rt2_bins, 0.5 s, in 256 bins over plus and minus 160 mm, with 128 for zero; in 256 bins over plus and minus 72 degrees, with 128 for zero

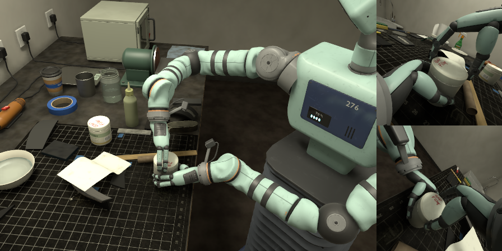R 453 -286 79, 1 0 -100, 60 80 1, 66, tips 12 1 105, 17 81 105, 3 77 105. L 450 -283 30, 10 -91 -41, -99 -11 0, 63, tips 12 -1 105, 18 -75 106, 4 -77 105. Camera 830 256 687, -53 -61 -59, -77 64 3

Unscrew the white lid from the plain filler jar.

0 128 128 128 128 128 128 6 128 123 128 128 133 128 128 135 128 128 128 128 128 128 128 102 128 128 128 128 128 128 128 128 128
